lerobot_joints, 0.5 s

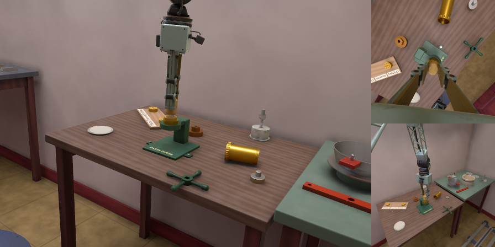R joints 57 46 110 0 25 12, 423 -610 938, -1 2 -100, -93 -36 0, 35. Torso joints 238. Camera -471 -1132 1198, 84 44 -31, 48 -87 7
{"j1.pos": 57.3, "j2.pos": 45.9, "j3.pos": 109.8, "j4.pos": 0.2, "j5.pos": 25.4, "j6.pos": 11.6, "grip.pos": 20, "t1.pos": 238.3}

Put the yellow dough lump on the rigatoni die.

{"j1.pos": 57.3, "j2.pos": 46.9, "j3.pos": 109.8, "j4.pos": 0.2, "j5.pos": 24.4, "j6.pos": 11.5, "grip.pos": 19, "t1.pos": 238.3}
